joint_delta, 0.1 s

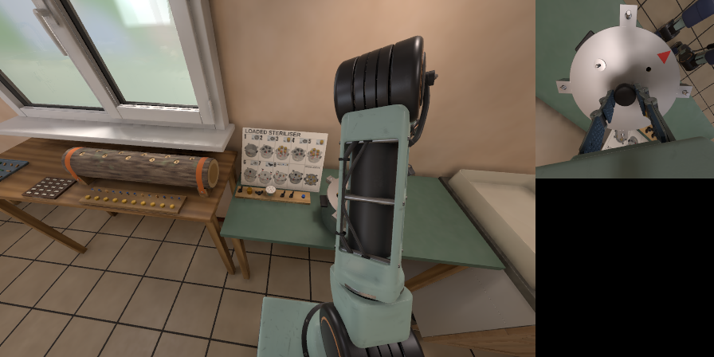R joints -13 36 -46 101 30 56 73, 490 -176 190, 0 0 -100, -88 47 0, 42. Torso joints 366. Base. Camera 1 143 724, 70 7 -71, 11 -99 0

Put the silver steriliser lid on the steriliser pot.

R500500500500500500500491 B500500500
